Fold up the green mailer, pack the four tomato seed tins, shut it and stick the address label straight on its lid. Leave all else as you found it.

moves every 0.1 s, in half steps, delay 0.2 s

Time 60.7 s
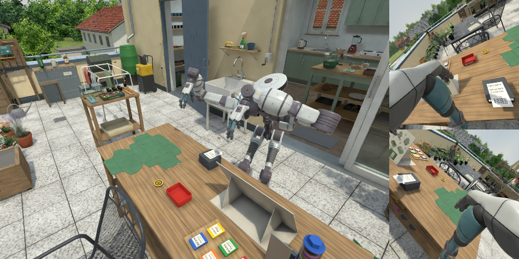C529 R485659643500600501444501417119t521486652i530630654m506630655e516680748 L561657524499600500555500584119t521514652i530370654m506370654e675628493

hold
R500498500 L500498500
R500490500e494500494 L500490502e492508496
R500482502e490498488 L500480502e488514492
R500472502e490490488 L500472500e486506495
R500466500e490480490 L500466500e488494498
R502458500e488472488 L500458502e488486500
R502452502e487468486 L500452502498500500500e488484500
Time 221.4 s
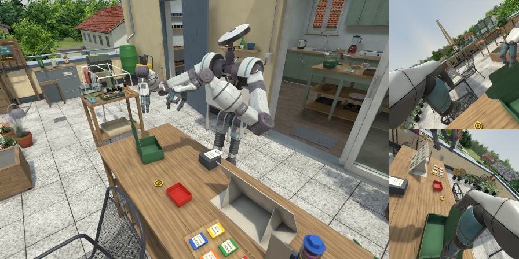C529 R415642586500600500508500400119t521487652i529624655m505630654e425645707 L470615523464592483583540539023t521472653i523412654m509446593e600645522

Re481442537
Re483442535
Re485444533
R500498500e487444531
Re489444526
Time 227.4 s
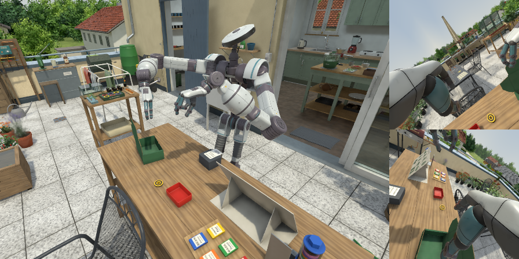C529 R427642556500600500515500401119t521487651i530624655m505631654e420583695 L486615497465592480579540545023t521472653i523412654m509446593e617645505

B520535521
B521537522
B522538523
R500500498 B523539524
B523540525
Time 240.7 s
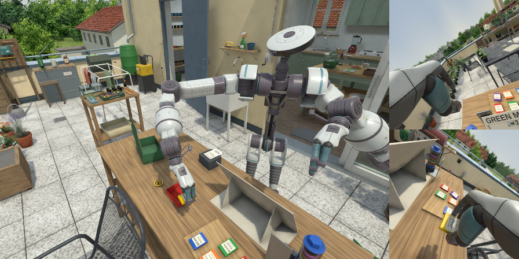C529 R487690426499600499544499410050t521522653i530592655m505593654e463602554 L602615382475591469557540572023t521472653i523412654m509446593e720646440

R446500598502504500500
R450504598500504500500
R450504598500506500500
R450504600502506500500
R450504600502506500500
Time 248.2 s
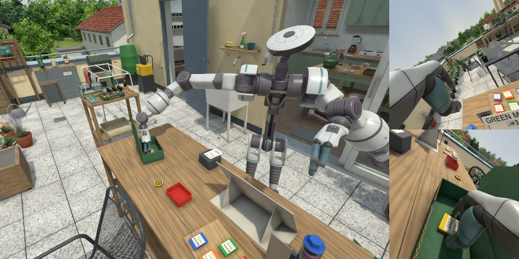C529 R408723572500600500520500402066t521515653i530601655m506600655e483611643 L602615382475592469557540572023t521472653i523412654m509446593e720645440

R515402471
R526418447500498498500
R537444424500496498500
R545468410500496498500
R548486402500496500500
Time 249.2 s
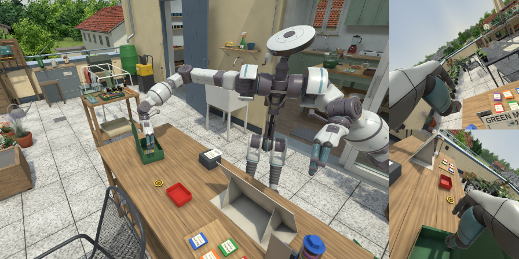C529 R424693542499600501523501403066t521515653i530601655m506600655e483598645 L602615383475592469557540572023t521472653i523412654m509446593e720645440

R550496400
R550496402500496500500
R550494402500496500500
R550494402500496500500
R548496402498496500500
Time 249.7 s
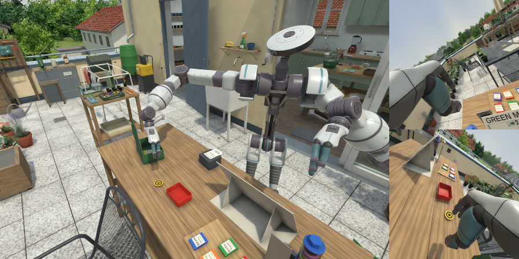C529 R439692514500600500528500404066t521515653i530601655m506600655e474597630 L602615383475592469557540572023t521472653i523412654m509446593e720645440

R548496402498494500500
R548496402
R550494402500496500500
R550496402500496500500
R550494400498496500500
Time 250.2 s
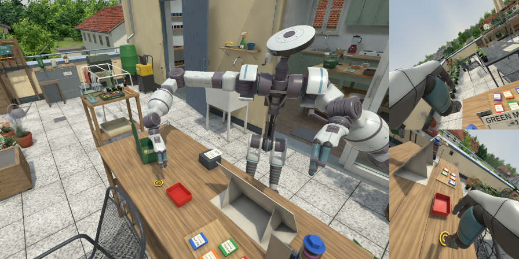C529 R452691488500600500531500405066t521515653i530601655m506600655e467599612 L602615383475592469557540572023t521472653i523412654m509446593e720645440

R550496402498496500500
R548496402498496500500
R548494402500496500500e485502411
R550494402500496500500
R550494400498494502500
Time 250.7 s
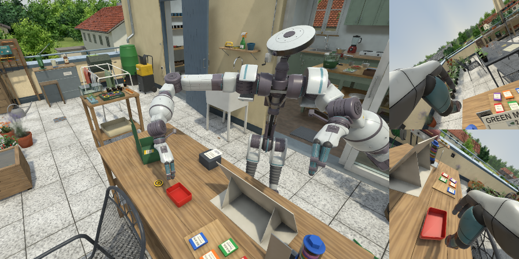C529 R464690465500600500535500406066t521515653i530601655m506600655e463601595 L602615383475592469557540572023t521472653i523412654m509446593e720645440

R550496400
R550498402500496500500
R552496404500496500500
R556498406498496500500e508500406
R558500408498496500500e512498405
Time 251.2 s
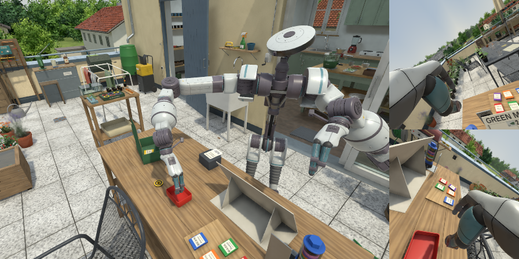C529 R477689439500600500538500408066t521515653i530601655m506600655e461602570 L602615383475592469557540572023t521472653i523412654m509446593e720645439

R565502409498494500500e516502407
R567508413e520506409
R569510415500496502500e525506411
R571508417498496502500e529506411
R573510419498494500500e531508411
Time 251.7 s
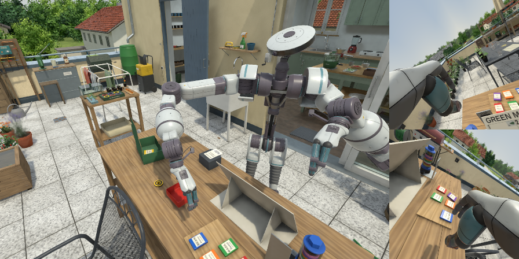C529 R495690413500600500542500409066t521515653i530601655m506600655e466603540 L602615383475592469557540572023t521472653i523412654m509446593e720645440

R573510419e535508413
R573510417500496500500e541510410
R573506415498494502500e545510412
R573510417e551512414
R573512419498496500500e555514416
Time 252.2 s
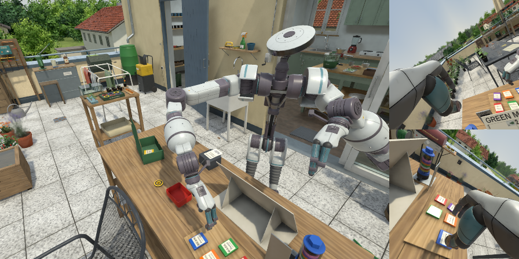C529 R514692391500600500546500411066t521515653i530601655m506600655e476605517 L602615383475592469557540572023t521472653i523412654m509446593e720645440

R573506417498496500500e559514418
R571510419500496500500e565518417
R573514419500494500500e569520419
R569508419e573518423
R550508446e552514450
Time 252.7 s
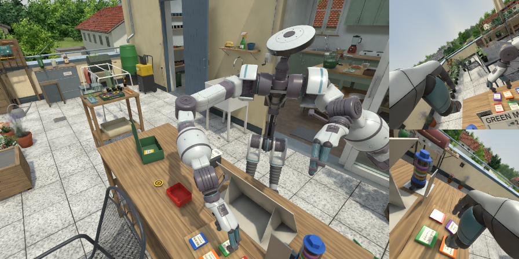C529 R533695370501600501550500413066t521515653i530601655m506600655e493610495 L602615383475592469557540572023t521472653i523412654m509446593e720645440

R521504477e521506481
Re502500500
R496500504498498500500
hold
hold
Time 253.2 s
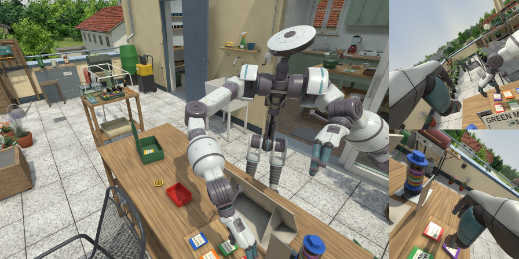C529 R542696361500600500551500414066t521515653i530601655m506601655e500612488 L603615382475592469557540572023t521472653i523412654m509446593e720645440

hold
hold
hold
R498502500
R498504500
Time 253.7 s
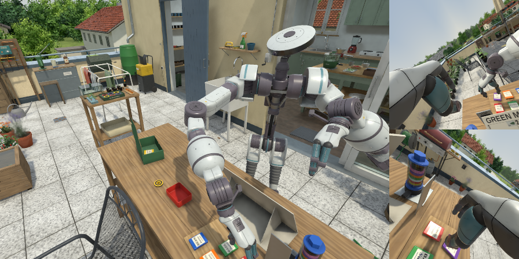C529 R542696361500600500552500415066t521515653i530601655m506601655e500612488 L603615382475592469557540572023t521472653i523412654m509446593e720645440

hold
hold
hold
R512532506t500499500i500502500m500502500
R525566513500502500500
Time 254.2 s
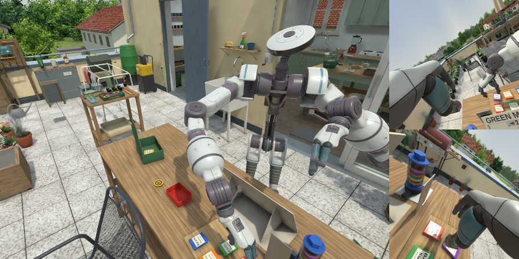C529 R542697361500600500552500415066t521515653i530601655m506601655e500612488 L602615382475592469557540572023t521472653i523412654m509446593e720645440

R531588517e510534496
R525582513
R516580507
R510584508
R504564504
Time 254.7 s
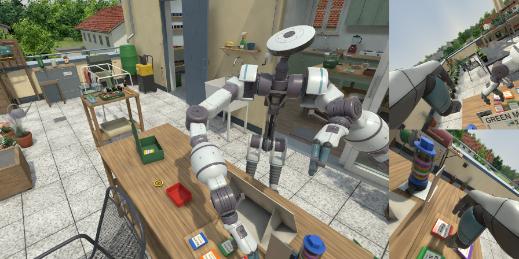C529 R547714364500600500551500414068t521514653i530603655m506602655e503621487 L602615382475592469557540572023t521472653i523412654m509446593e720645440

R500536500
R498518498e508504496
R502512500e506500496
R502506500
hold
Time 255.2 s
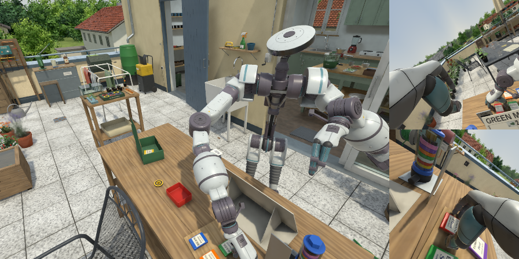C529 R548726364500600500551500414068t521514653i530603655m506602655e506627486 L602615383475592469557540572023t521472653i523412654m509446593e720645440

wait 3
R500502502t501499500
R500504502
hold
R500504502
hold
Rt501498500
Rt500503500i500497500m500496500
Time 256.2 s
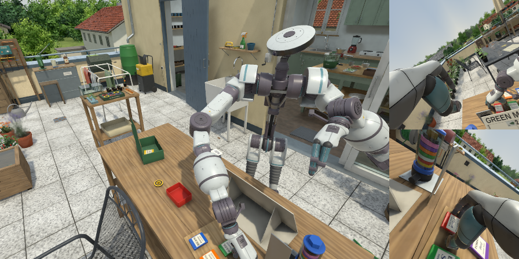C529 R548726365500600500552500414068t521514653i530603655m506602655e506627486 L602615383475592469557540572023t521472653i523412654m509446593e720645440

Rt500507500i500493500m500493500
Rt500510500i500490500m500490500
Rt501512500i500489500m500495500
Ri500495500m500495500
Rt501499500i500499500m500499500
Rt501504499i500496499m500498499
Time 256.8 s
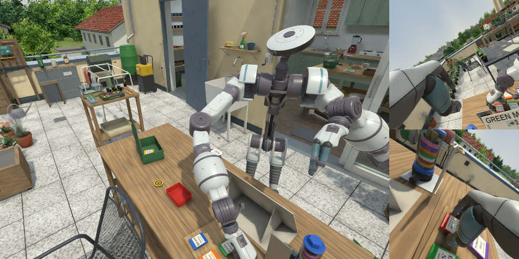C529 R548726365500600500551500414052t521521654i530594655m506593655e506627487 L602615383475592469557540572023t521472653i523412654m509446593e720645440

Rt501510499i500492499m500497499
Rt501514498i500491498m500496499
hold
Rt501516498i499490498m500495499
Rt501515498
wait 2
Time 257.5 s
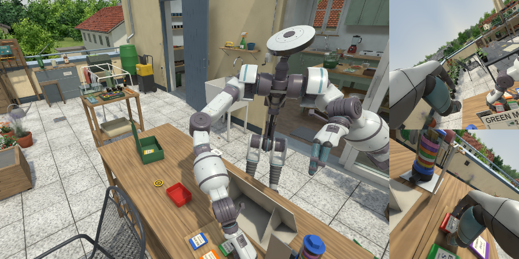C529 R548726365500600500551500414050t521521653i530592654m505591654e506627487 L602615383475592469557540572023t521472653i523412654m509446593e720645440

R500458500
R498414502
R486386511498502500500e457424520
R473400529e451430532
R452426550502502500500e438446550
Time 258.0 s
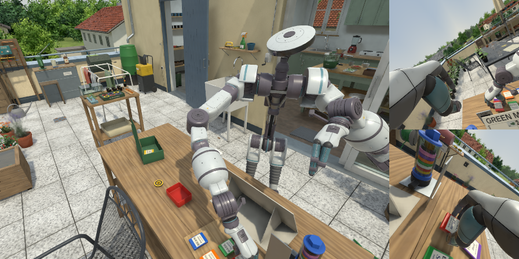C529 R548715365500600499551500414050t521521653i529592654m505591654e503622488 L602614382475591468557540572023t521472653i523412654m509446593e720645440

R434452565502504500500e431462567
R423472573e429472579
R419478577500504498500e435478583
R419482579500506498500e439482586
R421482579e445486586
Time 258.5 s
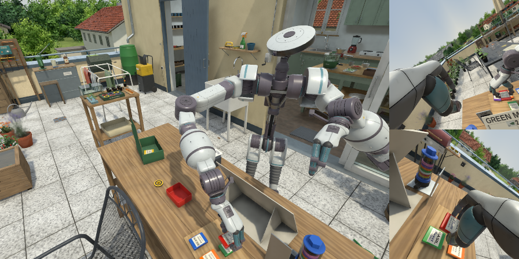C529 R533700379499600499549500413050t521521653i529592654m505591654e487609501 L602615382475591469557540572023t521472653i523412654m509446593e720646440

R423484579502504500500e451488584
R421484577502504500500e455488586
R421482575502504500500e459488588
R421484577502506498500e463490587
R421484577e467492587
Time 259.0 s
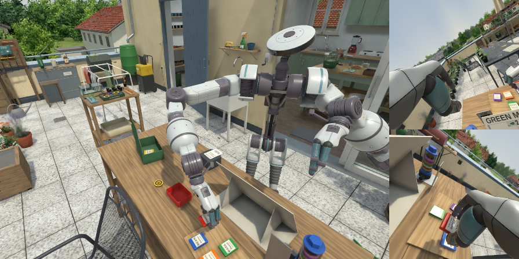C529 R512695400499600499545499411050t521521653i529592654m505591654e473604524 L602615383475591469557540572023t521472653i523412654m509446593e720645440

R421484579502504500500e471492589
R423486579502504500500e475494589
R427486581502504500500e480494591
R431492587502506500500e484496593
R437494591e488496595
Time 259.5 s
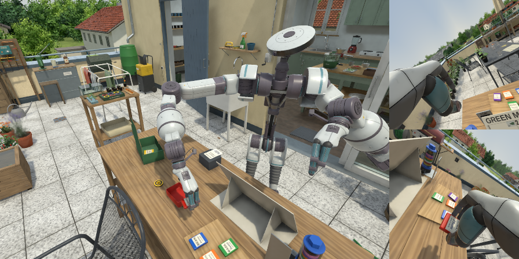C529 R490691422500600499541500409050t521521653i529592654m505591654e463602552 L602615383475592469557540572023t521472653i523412654m509446593e720646440

R442500594500504500500e492496596
R446502596500504500500e496496596
R450504598502504498500
R450504600502504498500
R452506600502504500500
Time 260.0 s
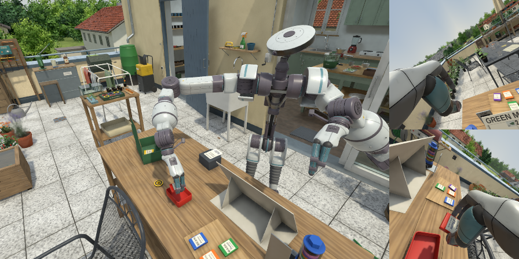C529 R474690447500600499537499407050t521521653i529592654m505591654e461601578 L602615383475592469557540572023t521472653i523412654m509446593e720645440

R450504598500504500500
R452504598500504500500
R450504600502504500500
R450504600502504500500
R450506598502504500500
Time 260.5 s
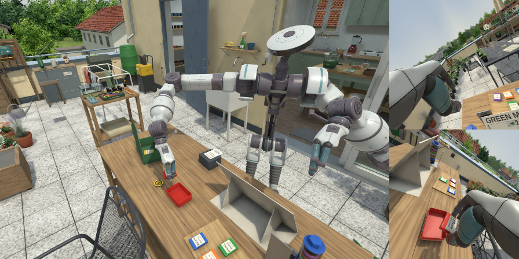C529 R462691470499600499534499406050t521521653i529592654m505591654e463600598 L602615383475592469557540572023t521472653i523412654m509446593e720645440

R450504598500504500500e523500577
R450504598500504498500e527500573
R450504598500504498500e529498571
R450504600502504500500e531496569
R450502598502506500500
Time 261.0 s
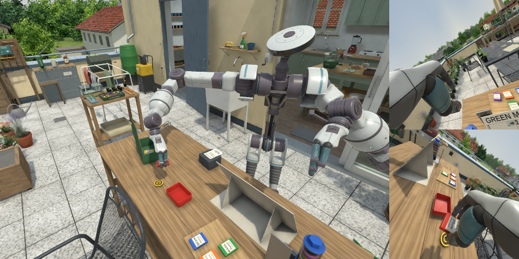C529 R449692496500600499530499405050t521521653i529591654m505591654e469599619 L602615383475592469557540572023t521472653i523412654m509446593e720646440

R452504600
R452506600500504500500
R450506598500504500500
R450504598502504500500
R450504598502504500500
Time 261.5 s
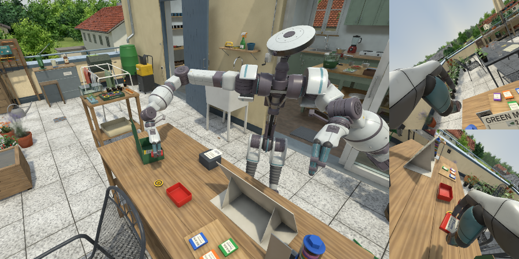C529 R436693522500600499527499404050t521521653i529592654m505591654e477598636 L602615383475592469557540572023t521472653i523412654m509446593e720646440

R450504598500504500500e530508543
R450504598500504500500t500515498i501491499e527512537
R450504600502504500500
R452508600502506500500
R452512596
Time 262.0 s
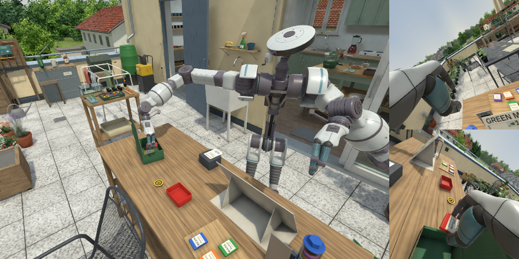C529 R421694551500600499523499403050t520521653i530591655m505591654e486600649 L602615383475592469557540572023t521472653i523412654m509446593e720646440

R452524592502504500500
R461552576502504500500
R472578553
R483600529
R492602508
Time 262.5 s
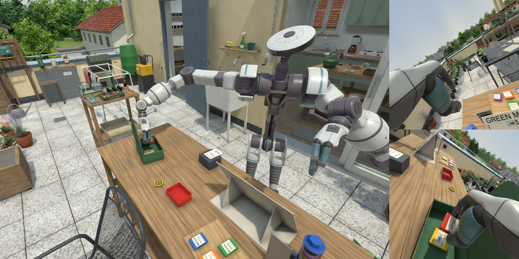C529 R410704572500600499519499402050t520521653i531591655m505591654e487605651 L602615383475592469557540572023t521472653i523412654m509446593e720646440

R498580500
R502548498
R502526500
R502518500
R500512500
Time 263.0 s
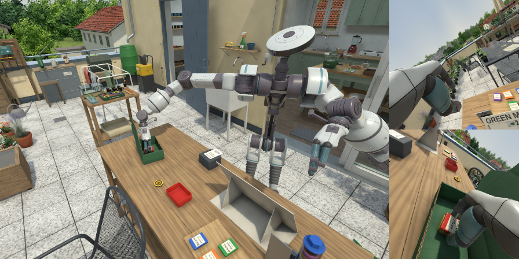C529 R409722573500600500519500402050t520521653i531591655m505591654e484611645 L602615382475592469557540572023t521472653i523412654m509446593e720645440

R500508500t502515498i499491499
R500504498
R500502500
hold
hold
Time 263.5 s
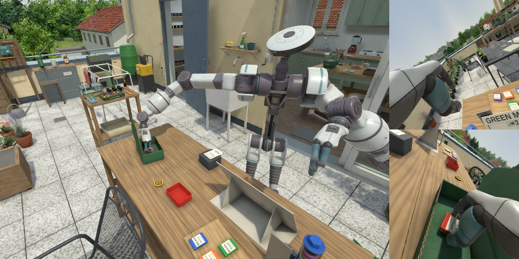C529 R409724573500600500519500402050t520521653i530591655m505591654e483611644 L602615383475592469557540572023t521472653i523412654m509446593e720645440

hold
hold
R500498500
hold
R500498500
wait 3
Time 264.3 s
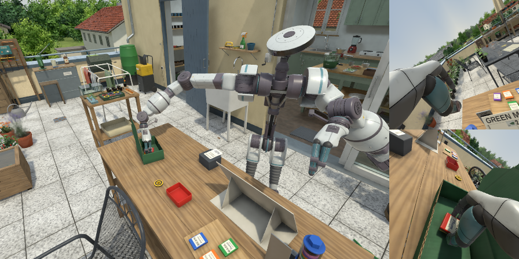C529 R409723573500600500519500402050t520521653i530592655m505591654e483611644 L602615383475592469557540572023t521472653i523412654m509446593e720645440

R500502500
R500506500
R500508500
R500500500
hold
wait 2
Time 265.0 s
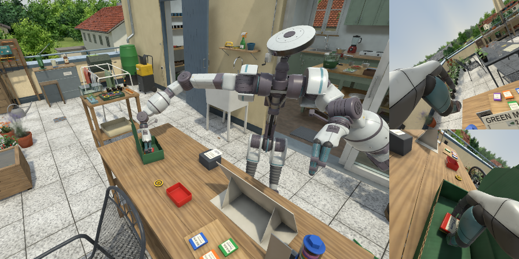C529 R409724573500600500519500402050t520521653i530592655m505591654e483611644 L603615383475592469557540572023t521472653i523412654m509446593e720645440

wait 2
Rt502512498i500492498m500496499
R500500502t501505500i500497500m500499500
Rt500499500i500501500m500501500
hold
R500500500t500499500i500501500m500501500
Rm500501500
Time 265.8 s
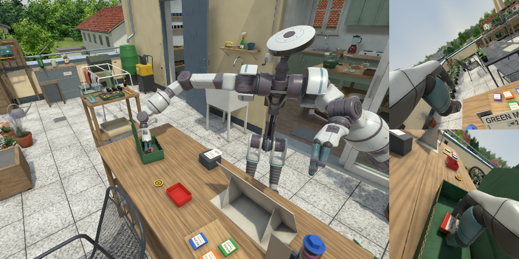C529 R409724574500600500519500402053t521520653i530593655m505593655e483611644 L602615383475592469557540572023t521472653i523412654m509446593e720645440

Rt500498500i500503500m500503500
Rt500494500i500508500m500507500
hold
Rt501497500
Rt501501500i500501500
hold
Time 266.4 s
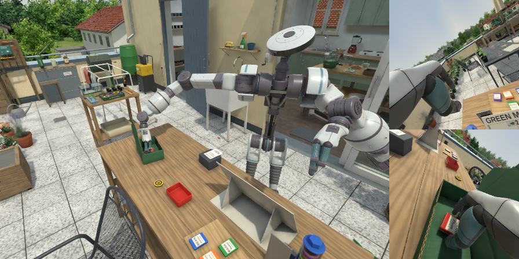C529 R409724574500600500519500402066t521515653i530601655m505600655e483611644 L602615383475592469557540572023t521472653i523412654m509446593e720645440

hold
R500498500
R500490500
R500454500
R500414500
R506392494
R511392484
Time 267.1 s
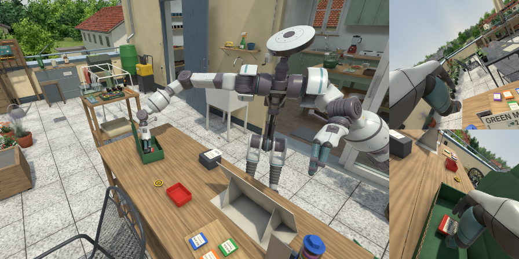C529 R409715573500600500519500402065t521515653i530601655m505600655e485608647 L602615382475592469557540572023t521472653i523412654m509446593e720645440

R522410457
R533436431
R544464408
R548482400500498500500
R550492398
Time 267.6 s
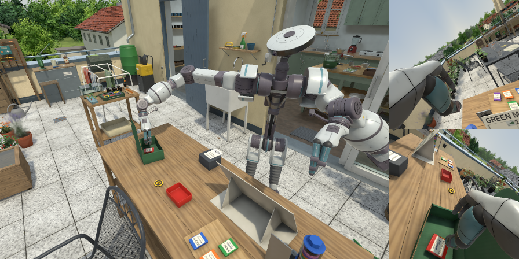C529 R416694560500600500519500402065t521515653i530601655m505600655e488600651 L602615383475592469557540572023t521472653i523412654m509446593e720645440

R550494400
R550496402500498498500
R550496400
R548496400
R548496400
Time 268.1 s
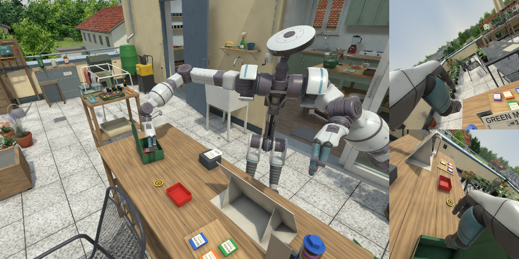C529 R428693537500600501521501402065t521515653i530601655m505600655e483598645 L602615383475592469557540572023t521472653i523412654m509446593e720645440

R550496400498498500500
R550496400
R550496402
R548494400
R550496400
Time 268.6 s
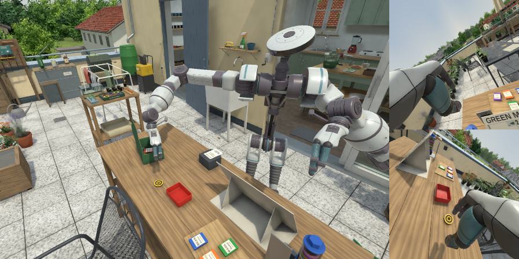C529 R441692510500600501522501402065t521515653i530601655m505600655e475596632 L602615383475592469557540572023t521472653i523412654m509446593e720645440

R550496400498498500500
R550496400
R550496400
R550496400
R548496400500498500500
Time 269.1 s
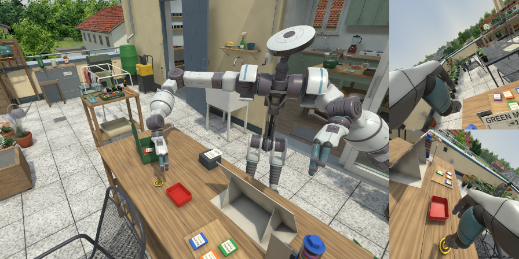C529 R456691482500600500522500403065t521515653i530601655m505600655e466599611 L602615383475592469557540572023t521472653i523412654m509446593e720645440

R548496400
R550496400e483506411
R550496400e487504410
R550492396498498502500
R552490394
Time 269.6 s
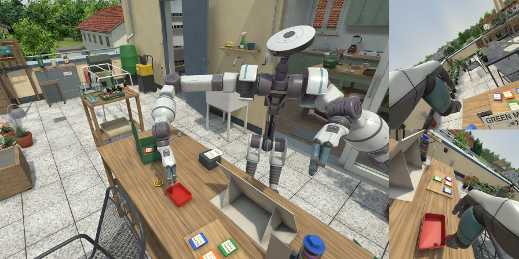C529 R467691459501600501523501403065t521515653i530601655m505600655e462602593 L602615382475592469557540572023t521472653i523412654m509446593e720645439

R550498402
R550498400
R550498400e506502402
R550502400498498500500
R550504400
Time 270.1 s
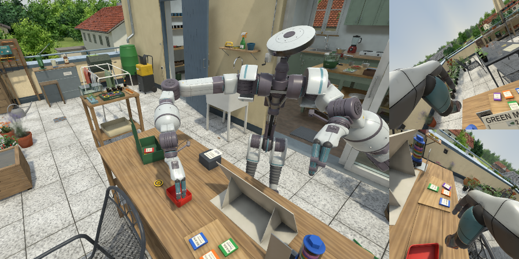C529 R483690429500600501524501403065t521515653i530601655m505600655e462604562 L602615383475592469557540572023t521472653i523412654m509446593e720646439

R550508402
R550510402
R550510402e532506399
R550510400498498502500e538506398
R550508400e542508400
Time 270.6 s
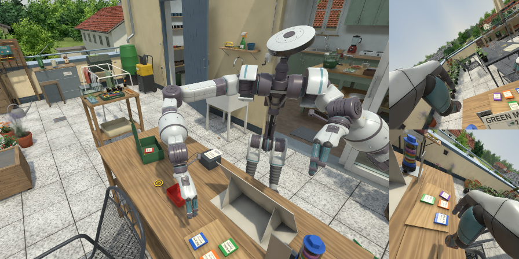C529 R496692404501600501525500403065t521515653i530601655m505600655e468606536 L602615383475592469557540572023t521472653i523412654m509446593e720646440

R552514402500498500500e546514402
R550514402
R550510400
R550510402
R550512402
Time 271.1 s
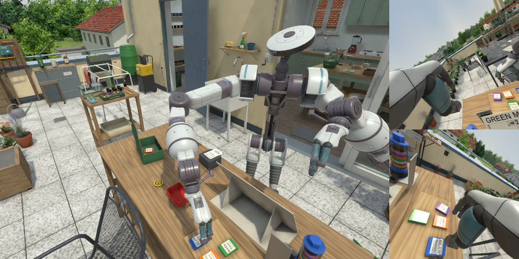C529 R508695380501600501527501404065t521515653i530601655m505600655e478609515 L602615382475592469557540572023t521472653i523412654m509446593e720646440

R548510402498498502500e579518409
R548510406e583516413
R532508437
hold
R496500500
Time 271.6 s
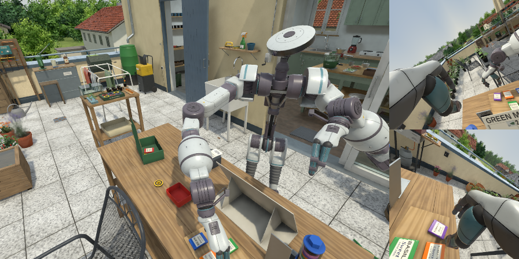C529 R522698354500600501528501404065t521515653i530601655m505600655e501615488 L603615382475592469557540572023t521472653i523412654m509446593e720645440

hold
hold
hold
R500502496
R500500494
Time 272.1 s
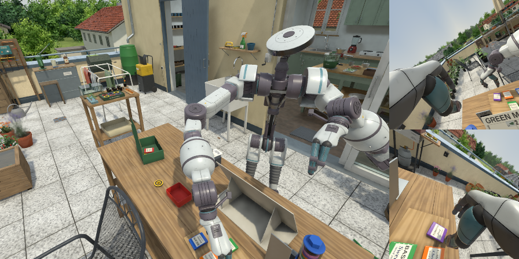C529 R522698354500600500527500404065t521515653i530601655m505600655e500615488 L602615383475592469557540572023t521472653i523412654m509446593e720646440

hold
hold
hold
hold
R508534502t500499500m501501500
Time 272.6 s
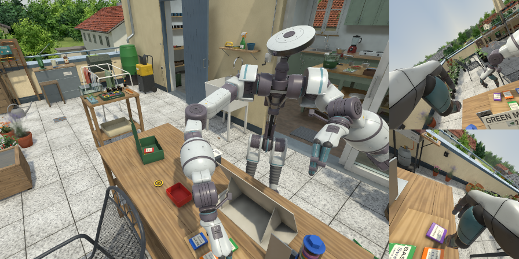C529 R522698354500600500528500404065t521515653i530601655m505600655e501615488 L602615383475592469557540572023t521472653i523412654m509446593e720645440

R516566505
R520588509m500501500e516542495
R516582505e516538495
R512578502e522540493
R510582504e526548493
